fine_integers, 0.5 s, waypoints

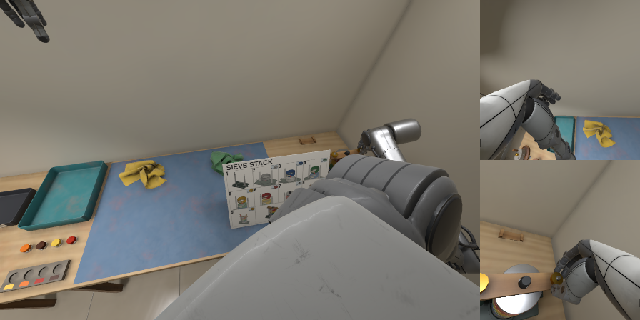R 118 -818 182, 0 0 -100, 39 -92 0, 21, tips 16 33 134, 25 70 135, 6 69 135, -12 66 131. L 691 -61 670, 0 0 -100, -100 0 0, 104, tips 9 10 133, 25 -112 135, 6 -113 135, -11 -113 131. Base. Head -43 52. Camera 108 -56 782, 45 -43 -79, -69 -73 0
11778,-81804,18250,-30732,-6322,50,2074,1567,3275,13362,2499,7045,13498,644,6893,13481,-1178,6575,13100,69141,-6113,67006,-22218,22209,46,10370,877,991,13309,2488,-11243,13485,650,-11258,13531,-1133,-11320,13130,0,0,0,-7577,9002

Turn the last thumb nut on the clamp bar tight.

11831,-81757,18310,-31427,235,-39,411,1867,6375,12162,2251,5339,12898,644,6093,13181,-1179,6531,13099,69119,-6117,67019,-22216,22213,30,10370,877,991,13309,2488,-11243,13485,650,-11258,13531,-1133,-11320,13130,-2,-6,3,-7573,9003
